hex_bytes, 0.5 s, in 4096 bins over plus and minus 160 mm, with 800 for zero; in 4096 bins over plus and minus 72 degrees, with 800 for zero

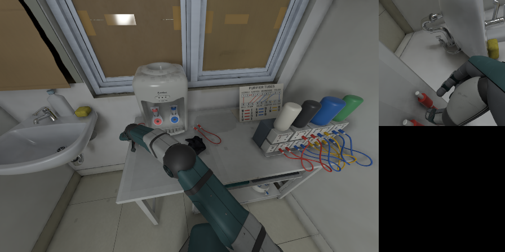R -368 614 550, 9 87 49, -98 0 17, 15, tips 15 26 124, 15 68 126, 6 43 74. Base. Camera 1397, 0 66 75, 100 0 0

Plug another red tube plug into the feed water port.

8808078DF800800800D6F800800800800800800800800800800800800
